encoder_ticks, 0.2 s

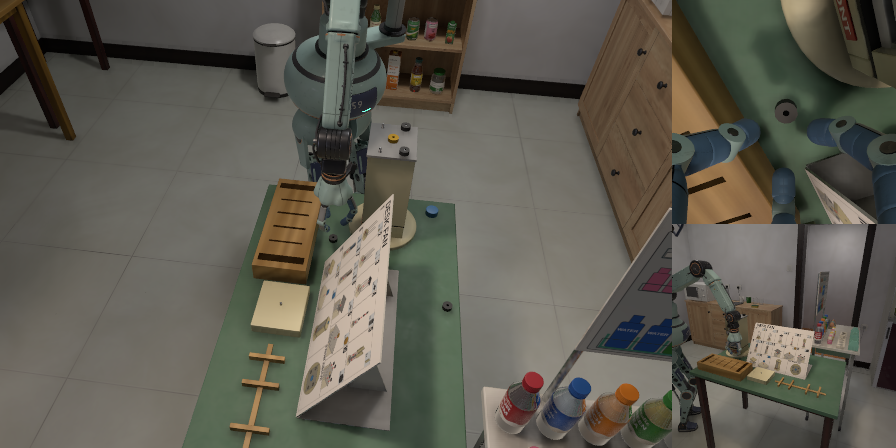R joints 29 54 92 5 31 -36, 467 -262 79, 0 1 -100, 100 5 0, 39, tips 0 -28 146, 24 14 147, -24 13 147. Torso joints 315. Base. Camera 1316 -690 1041, -62 32 -72, 44 90 3
2372,2661,3090,2103,2399,1643,39,0,-28,146,24,14,147,-24,13,147,315,0,0,2048

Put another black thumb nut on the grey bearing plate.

2369,2693,3083,2107,2366,1637,39,0,-28,146,24,14,147,-24,13,147,315,0,0,2048
